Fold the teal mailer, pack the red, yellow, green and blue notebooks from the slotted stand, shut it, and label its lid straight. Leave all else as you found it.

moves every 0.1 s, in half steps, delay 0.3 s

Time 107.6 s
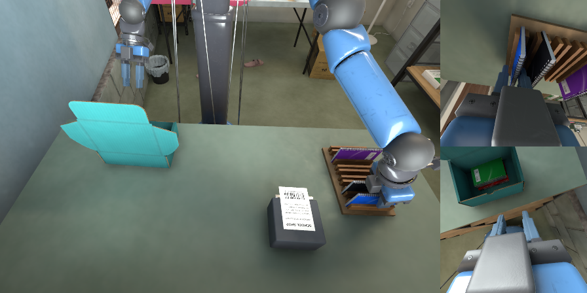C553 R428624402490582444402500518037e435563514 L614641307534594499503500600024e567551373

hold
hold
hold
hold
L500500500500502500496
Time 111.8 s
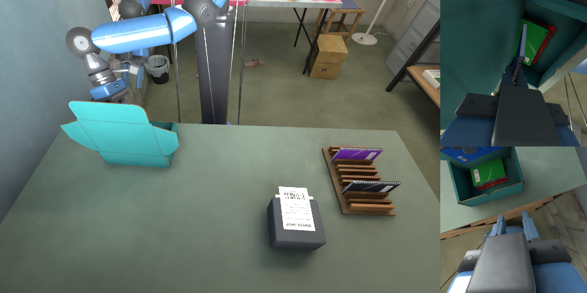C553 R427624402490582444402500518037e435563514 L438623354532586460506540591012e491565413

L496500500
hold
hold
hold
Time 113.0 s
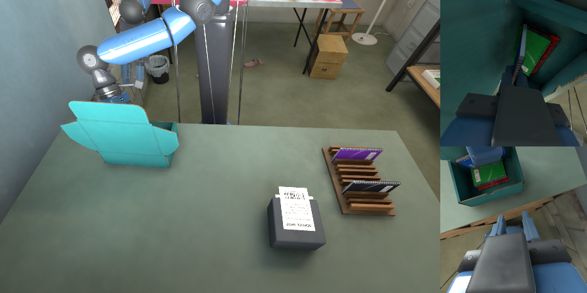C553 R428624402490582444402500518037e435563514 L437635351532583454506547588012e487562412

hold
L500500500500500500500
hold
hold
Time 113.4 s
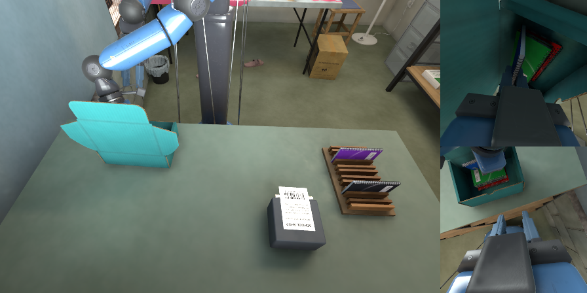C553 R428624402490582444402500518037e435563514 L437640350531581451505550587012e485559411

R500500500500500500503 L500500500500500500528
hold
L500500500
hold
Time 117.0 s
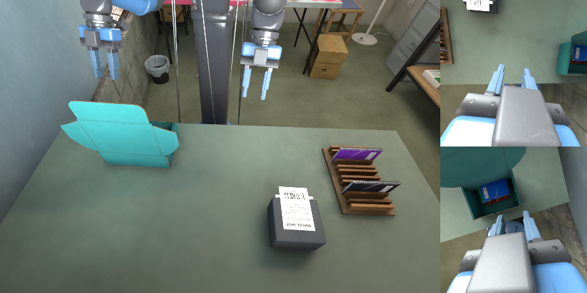C553 R420602383492591458402500518040e438580480 L528602364492591458402500518040e544580461

B495493500
B488485500
B482478500
B478473499
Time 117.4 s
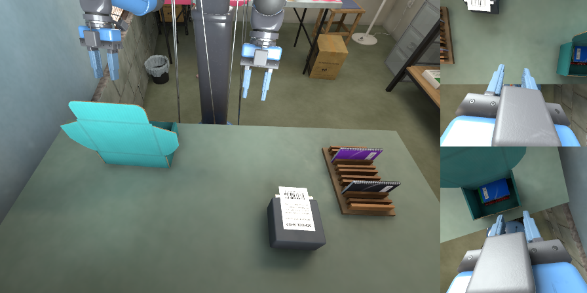C553 R420602383492591458402500518040e438580480 L528602364493591459402500518040e543580461

B475469499
B473467499
B473467500
B474468500
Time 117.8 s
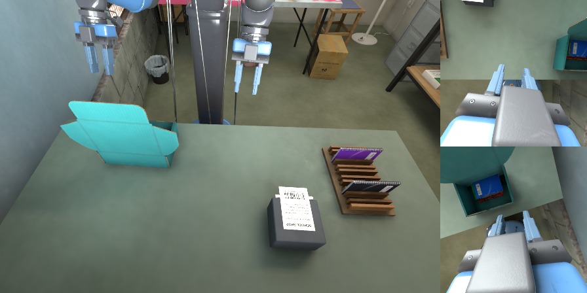C553 R413602391492591459402500518040e431580489 L521602372492591459402500518040e536580469

B476471500
B479475499
B484480499
B489486500
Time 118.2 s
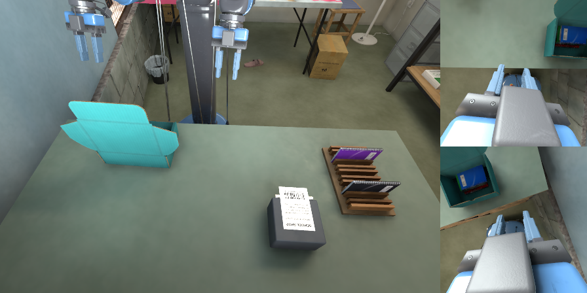C553 R400602407492591458402500518040e418580503 L507602387493591458402500518040e524580484

B495494500
hold
hold
hold
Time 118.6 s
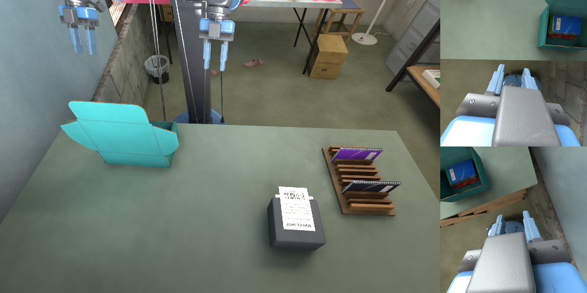C553 R391602417492590458402500518040e411580513 L499602397493591458402501518040e516580493

hold
hold
hold
R498506501e500506500 L498506501e500506500
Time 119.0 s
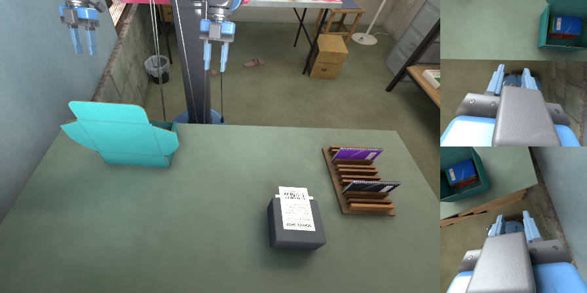C553 R392602416492591459402500518040e411580513 L500602395492591459402500518040e516580493

R502522499e500522500 L502522499e500522500
R503536498e500536500 L503538498e500536500
R502544499e500542500 L502544499e500542500
R500542500e500542500 L500542500e500542500
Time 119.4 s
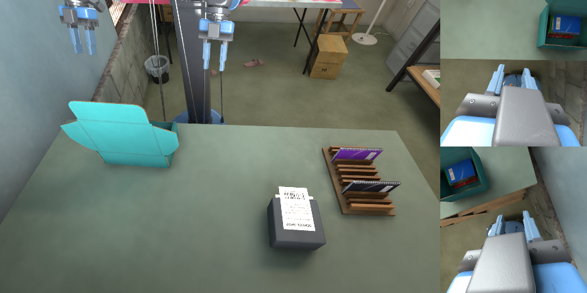C553 R391603417492591458402500518040e410581513 L499603396493591458402500518040e516581493

R498532501e499540498 L498532501e499540498
R498516501e500524496 L498516501e501524497
hold
hold
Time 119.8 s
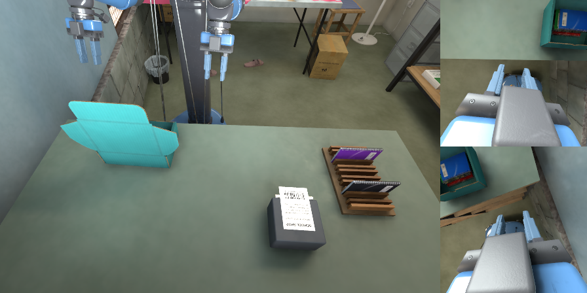C553 R392612416492591459402500518040e411589513 L500612396493591459402500518040e516589494

hold
hold
R504506475499482498500 L488500475500518500500
R507512445499464498500 L476500447498536501500
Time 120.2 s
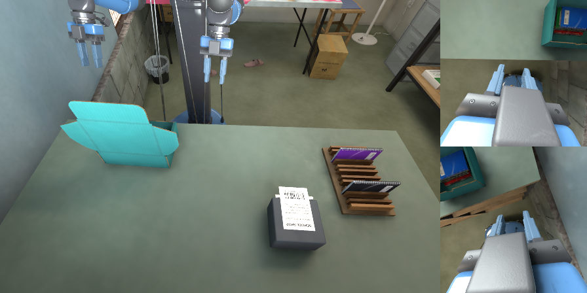C553 R392614416492591458402500518040e410592513 L499614396493591458402500518040e516592493

R509514421499452498500 L470500425499548503500
R507510405498444497500 L466498411499556503500
R502502397498440497500 L469494403499560503500
R498492393496440498500 L472490401498560504500
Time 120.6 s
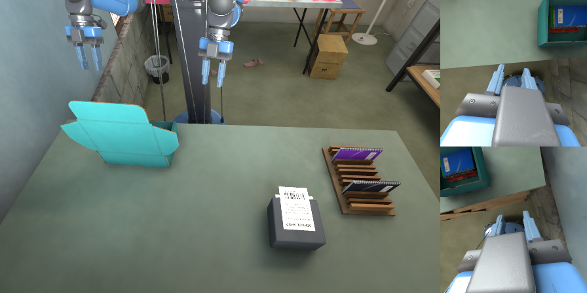C553 R393615411498590457400501505040e410594507 L497614391487590459405500531040e514594487

R494484390496440498500 L474486400498560504500
R491480389495440499500 L475482401497560506500
R491478389492440498500 L474482404495560507500
R493476393492440498500 L471482410495560507500
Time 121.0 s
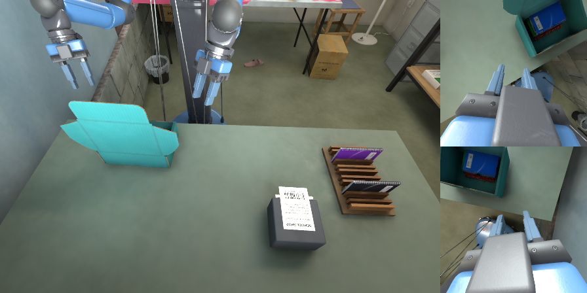C553 R393616388520589460408503461040e404595482 L490613370468590469428498570040e512595460

R497478400492440498500 L467484427495558507500
R503480410493440495500 L462486443493556508500
R516482428493442495500 L465488465493546508500
R524484446494444494500 L471490482495536507500
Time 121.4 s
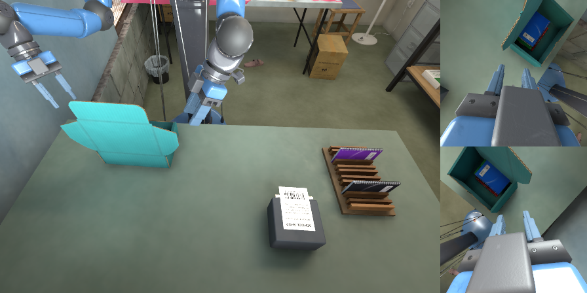C553 R392611363538587470436501423040e393586453 L484609348452587486468498595040e512587431

R529488467497452495500 L483494494496520505500
R527492479498464497500 L496498500
R517498493497480499500
R506498499
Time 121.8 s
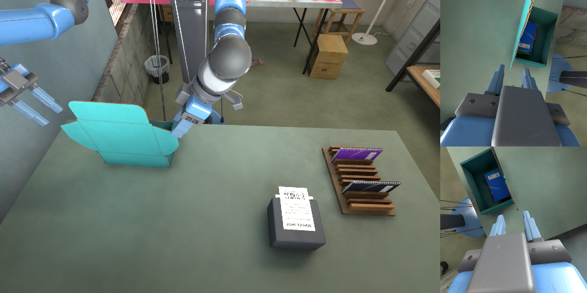C553 R394607346553584487476499403040e387570430 L476607339445583502504501600040e511577416

R501500502500500500500
R498500501
hold
hold
